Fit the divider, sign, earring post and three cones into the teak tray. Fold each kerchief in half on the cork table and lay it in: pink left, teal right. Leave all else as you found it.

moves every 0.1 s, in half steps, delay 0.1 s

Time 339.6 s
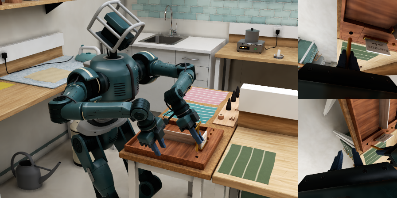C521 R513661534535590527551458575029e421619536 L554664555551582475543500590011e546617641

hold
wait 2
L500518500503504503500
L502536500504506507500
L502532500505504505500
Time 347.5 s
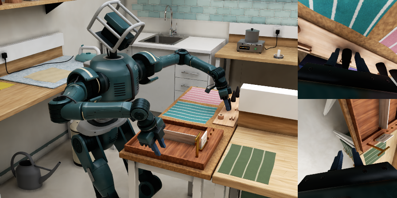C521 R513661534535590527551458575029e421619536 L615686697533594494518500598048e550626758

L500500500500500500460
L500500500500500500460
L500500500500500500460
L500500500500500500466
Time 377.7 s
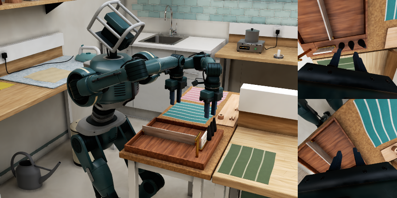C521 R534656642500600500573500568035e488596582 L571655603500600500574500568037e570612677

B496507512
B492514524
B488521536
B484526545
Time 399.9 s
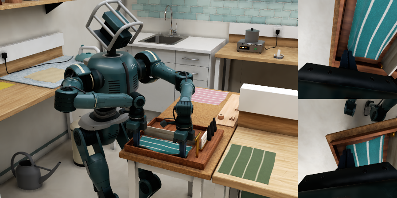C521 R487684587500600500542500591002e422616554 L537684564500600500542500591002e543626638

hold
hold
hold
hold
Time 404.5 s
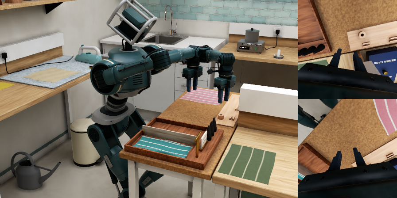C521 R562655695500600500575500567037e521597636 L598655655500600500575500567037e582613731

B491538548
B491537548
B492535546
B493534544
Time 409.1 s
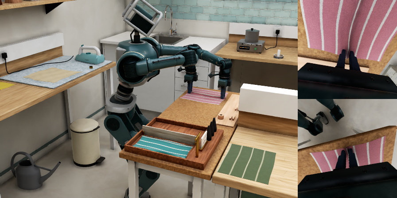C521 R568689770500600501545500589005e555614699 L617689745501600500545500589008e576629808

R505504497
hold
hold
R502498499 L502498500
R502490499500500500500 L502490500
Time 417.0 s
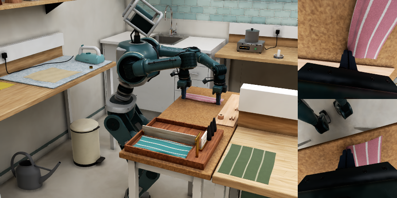C521 R556687744504600508544491589002e550607669 L605687719504600508544491589002e573627783

R500446500 L500446500
R500430500 L500430500
R500420500 L500420500
R500418500 L500416502
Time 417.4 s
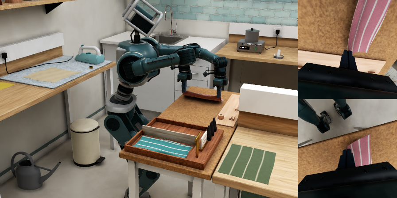C521 R556672744504600508544491589002e548601667 L605672719504600508544491589002e573620783

R500422500500498500500e483462494 L499422504500498500500
R498434501500492502500e486466499 L501434515500492500500
R495452505498488501500 L499452529498486500500
R494472507498480501500 L499472547498480501500
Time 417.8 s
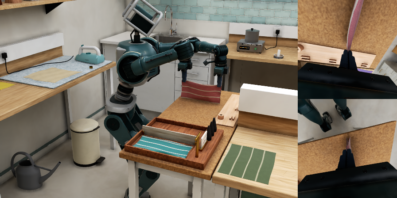C521 R555658744503600507540492591002e545594666 L604658722504600507540492591002e572612786

R492486508496474501500 L499488557496474501500
R489496510496472501500 L498494561496472501500
R489496510496470499500 L498496563496470501500
R491496510498470500500 L497496565498470501500
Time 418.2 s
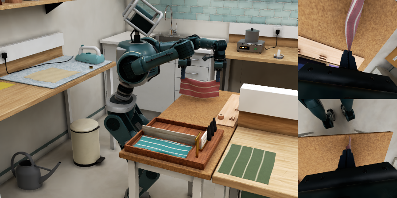C521 R553656746502600505520495598002e546594669 L604656735502600505520495598002e575612801

R492496508496470501500 L498496563498470501500
R490496508496470501500 L500496564496470501500
R489496510496472501500 L500496564496472501500
R490496508496472501500 L498496561498472501500
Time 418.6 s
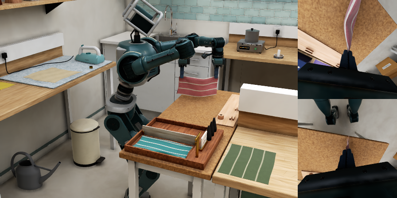C521 R551655748501600502498498600002e547595672 L604655749501600502498498600002e574613816

R492496508498474501500 L497496555498474501500
R495498505498482501500 L499496541498480501500
R495498503498488500500 L500498527498488501500
hold
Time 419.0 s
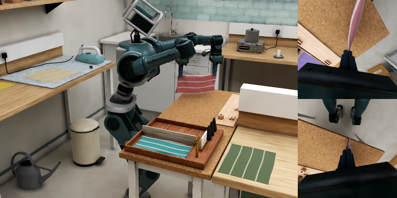C521 R549654749500600500483500599002e548595674 L603654758500600500483500599002e572613825

R500500500500498500500 L501500502500498500500
L500500500
hold
hold
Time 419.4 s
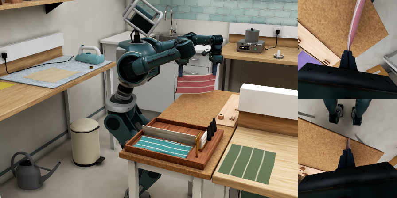C521 R549654749500600500482500598002e548595674 L603654759500600500482500598002e572613825

B500499498
B501495491
B502489480
B503483469
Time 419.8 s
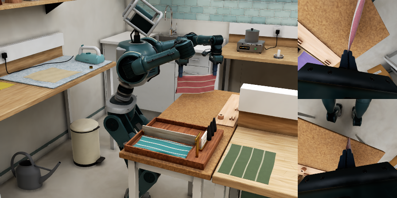C521 R549654745500600500485500599002e546595670 L604654753500600500485500599002e574613821

B504478459
B504473450
B505470444
B505467439
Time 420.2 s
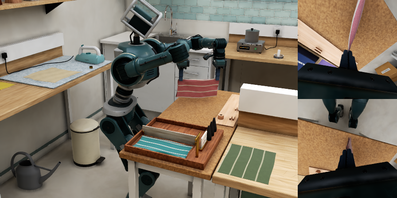C521 R547654723500600500500500600002e533595650 L602654723500600500499500600002e583613794

B505465435
B505464432
B505464434
B505465435
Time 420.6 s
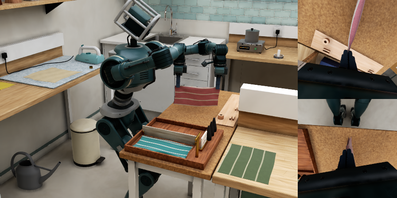C521 R539654694500600500519500598002e511595625 L593654683500600500519500598002e588613757

B505467438
B505470443
B504473451
B504477458
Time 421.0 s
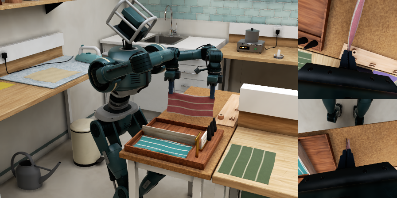C521 R528654670500600500536500593002e488595607 L579654650500600500536500593002e587613724

B503483468
B502489478
B501495489
hold
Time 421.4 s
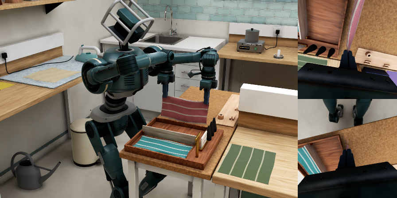C521 R522654661500600500543500590002e477595601 L571654638500600500543500590002e585613710

hold
B500500500
hold
hold
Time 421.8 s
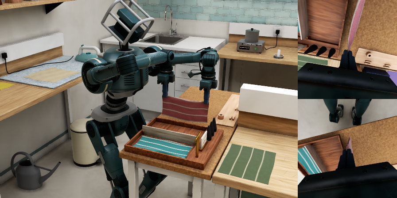C521 R522654661500600500543500590002e478595601 L572654638500600500543500591002e585613710

hold
hold
hold
hold
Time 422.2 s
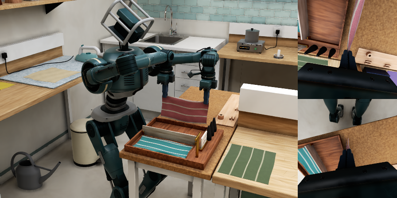C521 R522654661500600500543500590002e478595601 L572654638500600500543500590002e585613710

hold
hold
hold
hold
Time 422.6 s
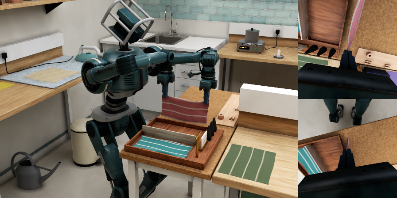C521 R522654661500600500543500590002e478595601 L572654638500600500543500590002e585613710

R497508493 L497506493
R493516484 L493514486
R487524468 L486524470
R482528455 L481526457
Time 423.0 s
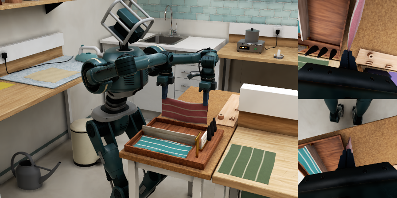C521 R521657658500600500543500590002e475597598 L570657635500600500542500591002e584614707

R474530443 L474528443
R469532437 L469530437
R469540437 L469540437
R471548440 L471550440
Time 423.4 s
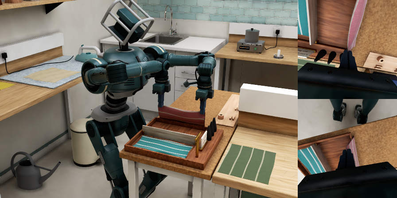C521 R515665645500600500543500590002e465603589 L564664622500600501543500590002e578617695

R474558445e453530471 L474558445
R477560449e458528476 L475560449
R476558451 L476558451
R478550452 L478550452
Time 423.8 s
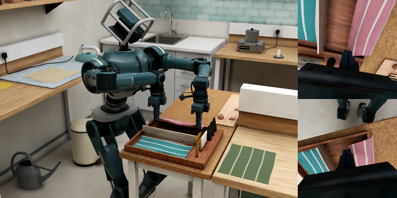C521 R509678633500600500543500590002e455610583 L559677610500600501543500591002e570624684

R479538456 L481538457
R480528461 L482528461
R486516470 L486516472
R492510482 L490510481
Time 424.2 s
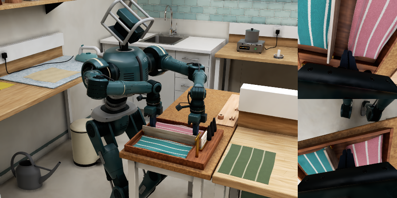C521 R505684625500600500543500590002e447614581 L555683602500600500542500591002e562627676

R498506491 L496506491
hold
hold
R500498500
hold
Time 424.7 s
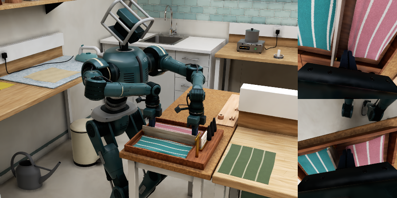C521 R505685623500600500543500590002e446615580 L554684601500600500543500590002e561627675

hold
L498500500
R498498500 L499500498
hold
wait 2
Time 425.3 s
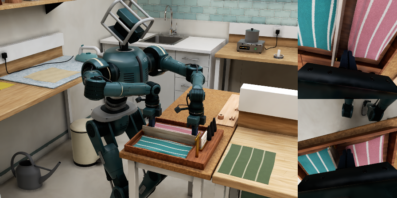C521 R505684623500600500543500590002e445614580 L554684600500600500543500591002e560627675

R500500500500498500520 L500500500500500500520
hold
R500500500500500500500
hold
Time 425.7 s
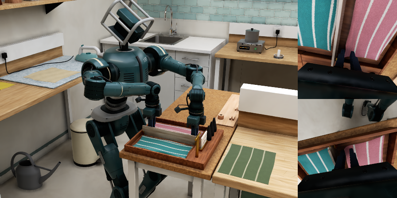C521 R505684623500600500542500591022e445614580 L554684600500600500543500591022e560627675

hold
hold
R500496500 L500494500
R500486500 L500486500
R500466500 L500466500
